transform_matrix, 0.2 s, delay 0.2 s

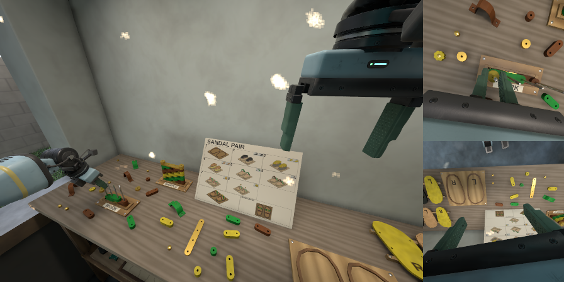R 412 -129 451, 0 0 -100, 0 100 0, 110. L 598 583 95, 38 -7 -92, -19 -98 0, 21. Base. Camera 194 15 548, 89 15 -43, 16 -99 0
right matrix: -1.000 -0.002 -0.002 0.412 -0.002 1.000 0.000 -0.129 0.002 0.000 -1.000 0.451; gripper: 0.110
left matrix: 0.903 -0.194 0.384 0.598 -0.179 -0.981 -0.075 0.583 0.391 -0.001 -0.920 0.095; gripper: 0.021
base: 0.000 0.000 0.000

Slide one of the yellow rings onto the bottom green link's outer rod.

right matrix: -1.000 -0.001 -0.002 0.412 -0.001 1.000 0.000 -0.129 0.002 0.000 -1.000 0.451
left matrix: 0.906 -0.196 0.375 0.598 -0.180 -0.981 -0.077 0.583 0.383 0.003 -0.924 0.051; gripper: 0.001
